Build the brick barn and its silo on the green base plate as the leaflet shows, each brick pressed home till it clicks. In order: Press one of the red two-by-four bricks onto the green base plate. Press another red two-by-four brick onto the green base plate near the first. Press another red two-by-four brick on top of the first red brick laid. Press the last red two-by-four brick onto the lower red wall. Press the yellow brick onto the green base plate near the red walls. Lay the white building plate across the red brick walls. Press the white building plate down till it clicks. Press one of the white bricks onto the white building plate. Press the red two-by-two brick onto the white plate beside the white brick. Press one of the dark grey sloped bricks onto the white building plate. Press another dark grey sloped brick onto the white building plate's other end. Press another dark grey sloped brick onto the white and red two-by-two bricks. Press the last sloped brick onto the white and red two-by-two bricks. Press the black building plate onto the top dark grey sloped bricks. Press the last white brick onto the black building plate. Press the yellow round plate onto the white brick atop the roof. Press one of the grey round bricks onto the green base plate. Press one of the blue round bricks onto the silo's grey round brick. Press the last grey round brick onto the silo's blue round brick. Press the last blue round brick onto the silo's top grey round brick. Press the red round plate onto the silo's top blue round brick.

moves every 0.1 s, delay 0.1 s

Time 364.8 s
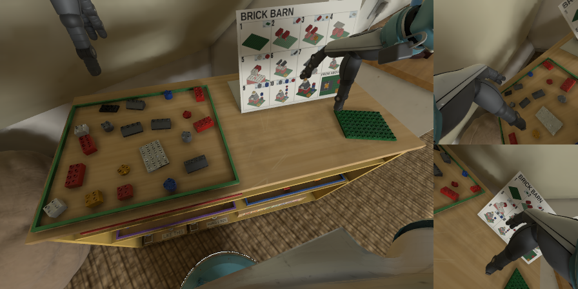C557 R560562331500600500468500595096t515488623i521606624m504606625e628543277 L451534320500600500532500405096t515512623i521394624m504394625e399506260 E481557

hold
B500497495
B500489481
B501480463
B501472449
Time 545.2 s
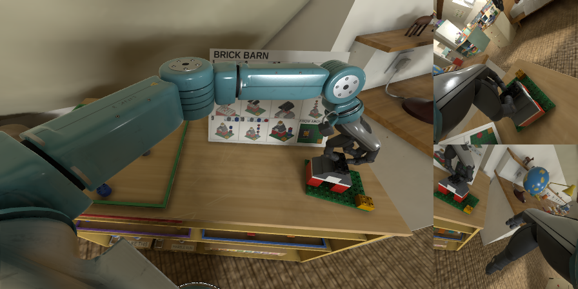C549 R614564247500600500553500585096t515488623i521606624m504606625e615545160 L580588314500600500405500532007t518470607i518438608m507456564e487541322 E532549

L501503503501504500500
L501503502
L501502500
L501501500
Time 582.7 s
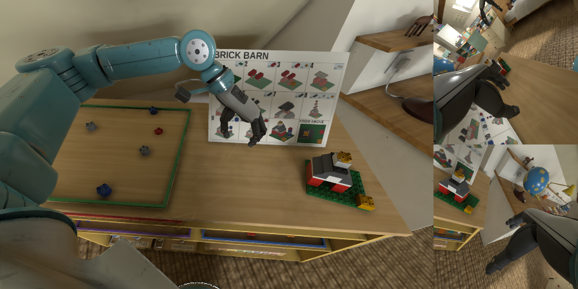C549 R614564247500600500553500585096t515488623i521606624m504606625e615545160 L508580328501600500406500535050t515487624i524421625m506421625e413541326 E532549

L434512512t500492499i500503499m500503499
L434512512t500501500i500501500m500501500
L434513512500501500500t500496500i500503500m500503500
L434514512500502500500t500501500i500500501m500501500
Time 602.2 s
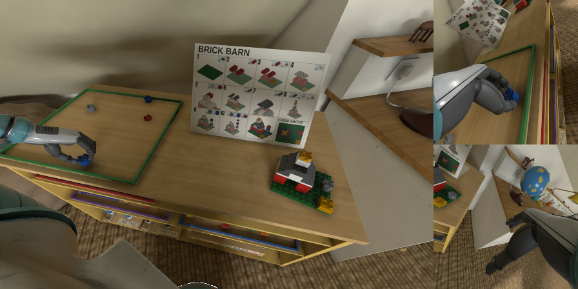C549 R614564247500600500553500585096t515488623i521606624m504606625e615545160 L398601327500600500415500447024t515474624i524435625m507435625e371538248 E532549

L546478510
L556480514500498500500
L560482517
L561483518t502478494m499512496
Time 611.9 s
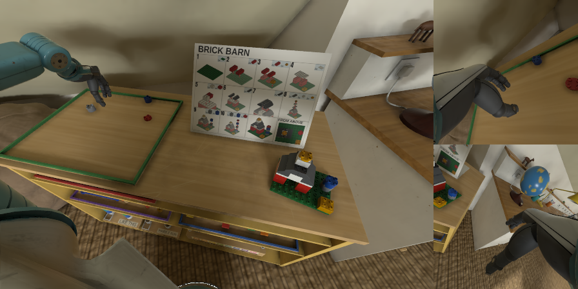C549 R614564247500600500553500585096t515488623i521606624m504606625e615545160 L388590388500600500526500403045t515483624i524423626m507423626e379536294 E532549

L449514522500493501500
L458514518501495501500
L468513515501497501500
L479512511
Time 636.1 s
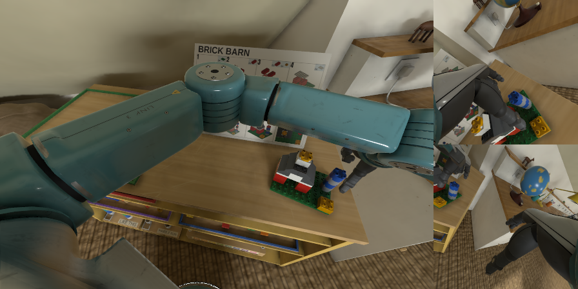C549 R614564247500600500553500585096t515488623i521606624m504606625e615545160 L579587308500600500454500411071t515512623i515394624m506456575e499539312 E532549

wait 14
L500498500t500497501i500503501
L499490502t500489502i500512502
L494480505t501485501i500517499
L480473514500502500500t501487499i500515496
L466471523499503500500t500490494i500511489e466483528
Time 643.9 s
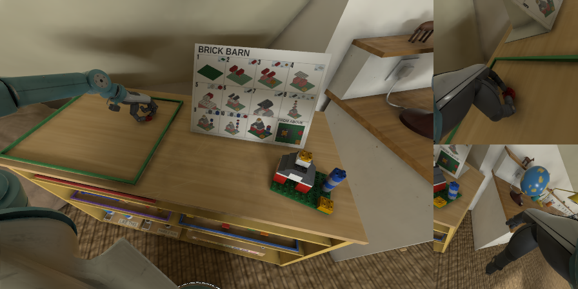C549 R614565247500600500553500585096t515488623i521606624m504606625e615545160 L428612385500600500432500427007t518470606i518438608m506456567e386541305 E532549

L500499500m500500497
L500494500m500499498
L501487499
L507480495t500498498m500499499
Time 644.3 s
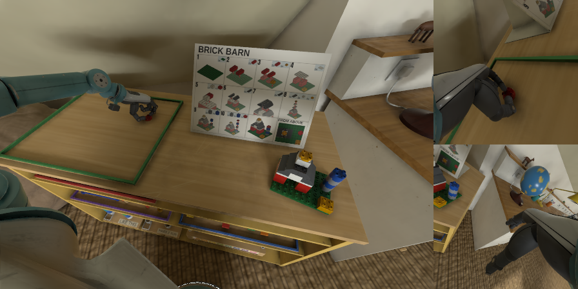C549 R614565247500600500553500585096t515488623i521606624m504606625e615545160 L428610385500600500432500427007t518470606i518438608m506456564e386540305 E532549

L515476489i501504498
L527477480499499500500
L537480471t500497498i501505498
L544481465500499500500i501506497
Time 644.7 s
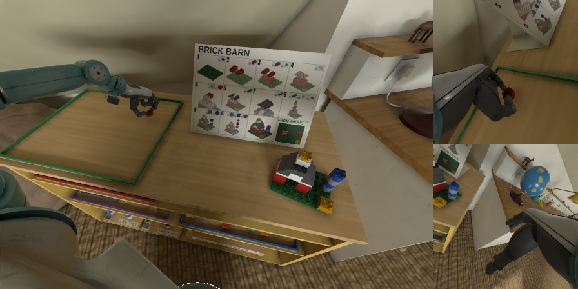C549 R614565247500600500553500585096t515488623i521606624m504606625e615545160 L436601379500600500432500426008t518470606i518438608m506455563e383538301 E532549

L549482462t500496498
L552484461t500495497i501507496
L554485463499499499500
L555485466t500494497i501509497
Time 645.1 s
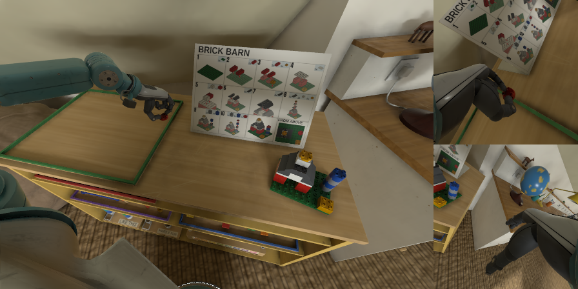C549 R614565247500600500553500585096t515488623i521606624m504606625e615545160 L458593363499600500433500426008t518469606i518438608m506455563e384537303 E532549

L557486468
L558487470500499500500e532508534
L559487473500498500500e541508538
L561486475500498500500e551508540
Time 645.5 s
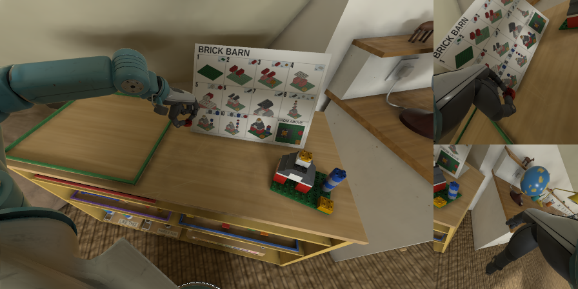C549 R614565247500600500553500585096t515488623i521606624m504606625e615545160 L482587349500600501434500425007t518469607i518438609m506455563e397541316 E532549

L561488476499498499500e559508537
L562488478499497499500e565504533
L562488479500496500500
L562489478500496500500
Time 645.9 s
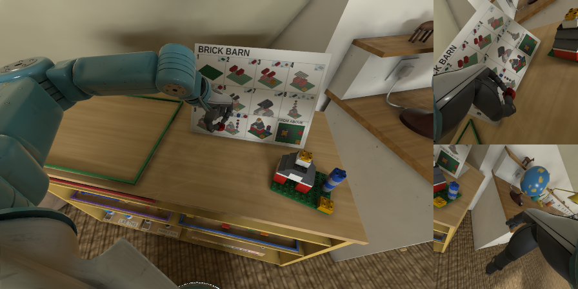C549 R614564247500600500553500585096t515488623i521606624m504606625e615545160 L508582340500600500437500422007t518469607i518438609m506455563e424543331 E532549

L562490478500495500500
L562491477500495500500e575494504
L562492475500495499500e574492496
L562494473501494499500e572493489
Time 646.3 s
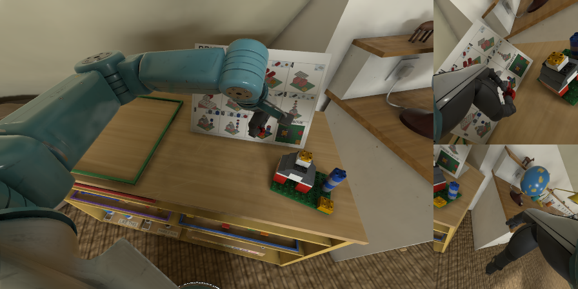C549 R614565247500600500553500585096t515488623i521606624m504606625e615545160 L535578330499600500443499418007t518469607i518438609m506455563e456541333 E532549

L561496472500494499500e570494482
L560498471500494499500e566495475
L558503470500495500500e562497469
L554510470501496500500i502509495e555498466
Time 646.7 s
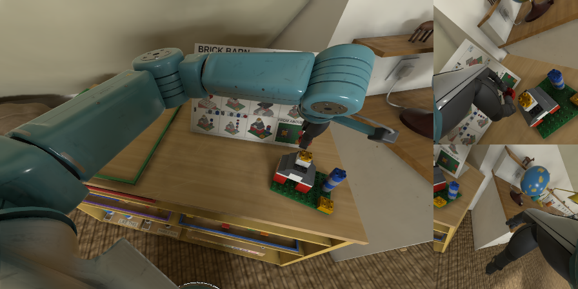C549 R614565247500600500553500585096t515488623i521606624m504606625e615545160 L561576318500600499451499413007t518469607i518438609m506455563e485539323 E532549

L547516474501497499500e544495468
L533522482500498499500e529500476
L520526489500499499500e517508484
L509524495
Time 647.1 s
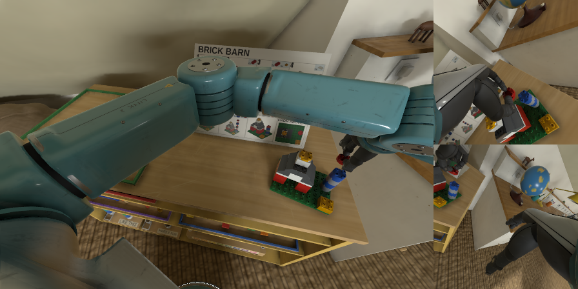C549 R614565247500600500553500585096t515488623i521606624m504606625e615545160 L578584309499600500456500410007t518469607i518438609m506455563e499540312 E532549

L503517498
L500509500
hold
hold
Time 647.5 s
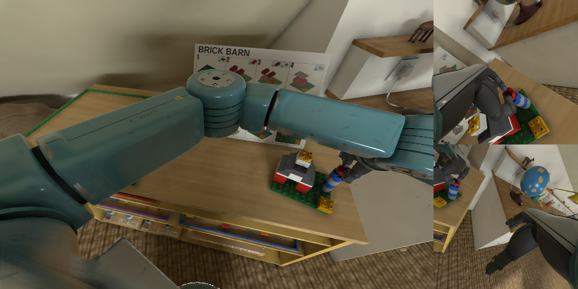C549 R614565247500600500553500585096t515488623i521606624m504606625e615545160 L580590308500600500455500410007t518469607i518438609m506455563e499542311 E532549

hold
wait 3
L499502501501501501500
L499503501502503502500
L500504501501503502500
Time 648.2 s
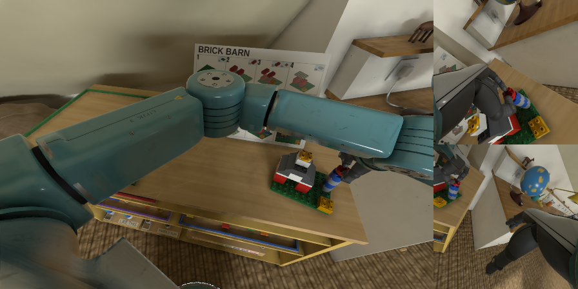C549 R614565247500600500553500585096t515488623i521606624m504606625e615545160 L579591308499600501454501411007t518469607i518438609m506455563e499542311 E532549

L500503501
hold
L500501501500499500500
L500502500
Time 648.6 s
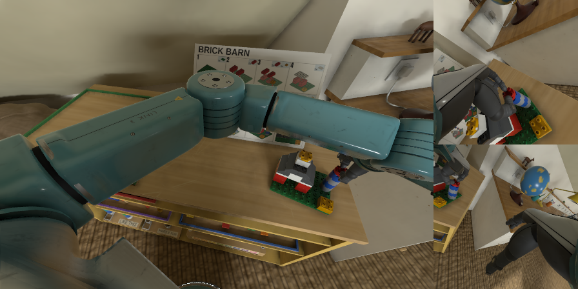C549 R614565247500600500553500585096t515488623i521606624m504606625e615545160 L579591309498600502453500412007t518469607i518438609m506455563e499543311 E532549

L501502500500501500500
L500505500499501501500
L499509500498500501500
L499512500498499501500
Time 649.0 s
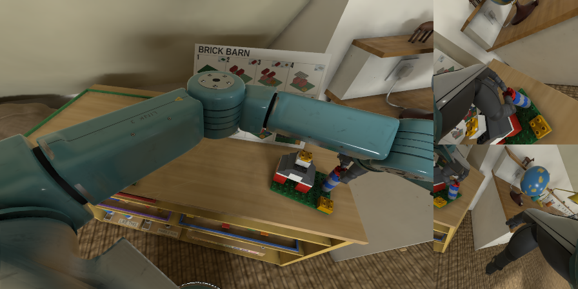C549 R614565247500600500553500585096t515488623i521606624m504606625e615545160 L579592309497600501452500412007t518469607i518438608m506455563e499543312 E532549

L499513500
L499512500499500502500
hold
hold
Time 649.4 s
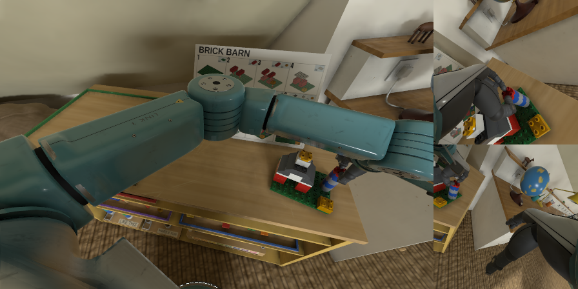C549 R614565247500600500553500585096t515488623i521606624m504606625e615545161 L580593309497600500453498412008t518469606i518438607m506455563e500544312 E532549

L500505500501500500500t500495498i501507498
L500500500502500499500t500498500i500502500
L500499500t500501500i500499500
Lt500502500
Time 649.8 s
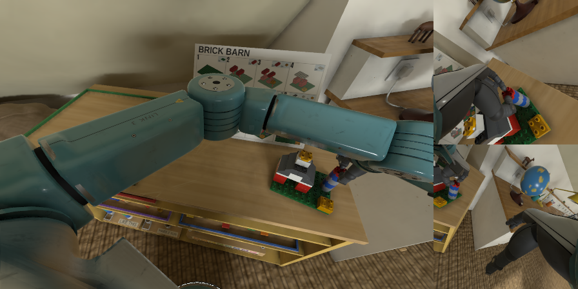C549 R614565247500600500553500585096t515488623i521606624m504606625e615545160 L579593308498600501453500412008t518469606i518438608m506455563e499544311 E532549

Lt500503500i500498499
L500498500t500501500i500499500m500500502
L500492500499500499500t499506501i499493500m500501505
L499482500499500498500t498510502i498488501m500500506
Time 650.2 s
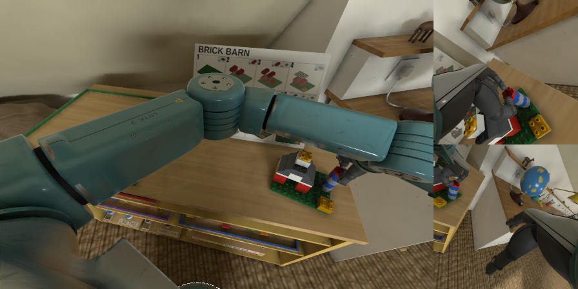C549 R614565247500600500553500585096t515488623i521606624m504606625e615545160 L579591308498600501453500412012t518473606i518435607m506455565e499543312 E532549

L497469502499500498500t497513504i497484505m500500506e496482505
L495459503t497515511i498483513m500500506e496470505
L490456505t499514514i499486515m500501505e492465507
L485461507e487466509
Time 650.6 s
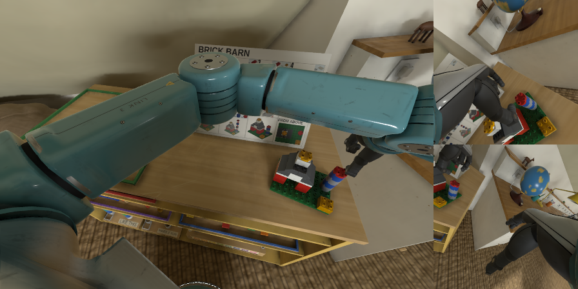C549 R614565247500600500553500585096t515488623i521606624m504606625e615545160 L577576310500600500453500412040t514490617i515414620m506456573e496532314 E532549

L482470510e483470510
L482479510t501501502i500500501e483480510
L485488508
L489494506t500501501
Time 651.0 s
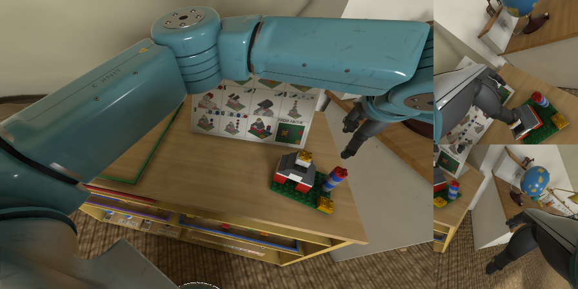C549 R614564247500600500553500585096t515488623i521606624m504606625e615545160 L570566313501600500453500412045t515494623i515411624m506457574e489523318 E532549

L494498504
hold
hold
hold
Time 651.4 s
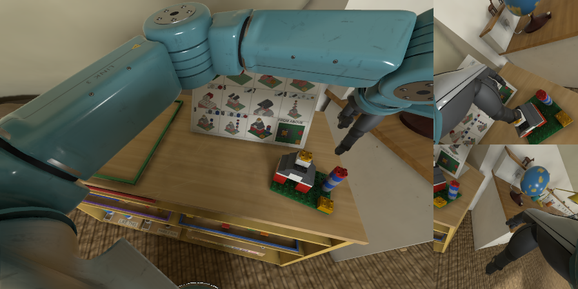C549 R614564247500600500553500585096t515488623i521606624m504606625e615545160 L568565314500600500453500412046t515495624i515411624m506457574e488523319 E532549

hold
hold
hold
hold
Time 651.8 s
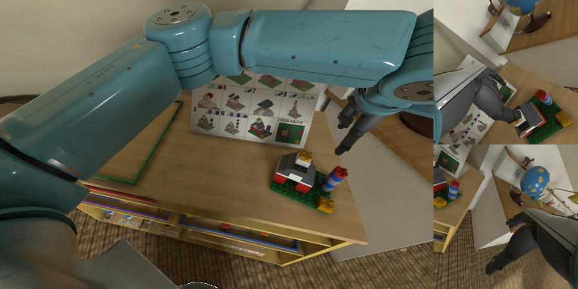C549 R614564247500600500553500585096t515488623i521606624m504606625e615545160 L568565314500600500453500412046t515495624i515411624m506457574e488523319 E532549

hold
hold
hold
hold
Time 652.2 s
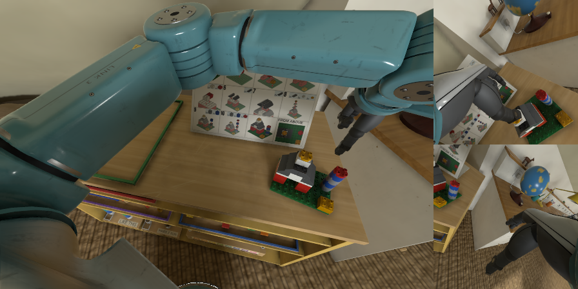C549 R614564247500600500553500585096t515488623i521606624m504606625e615545160 L568565314500600500453500412046t515495624i515411624m506457574e488523319 E532549

done
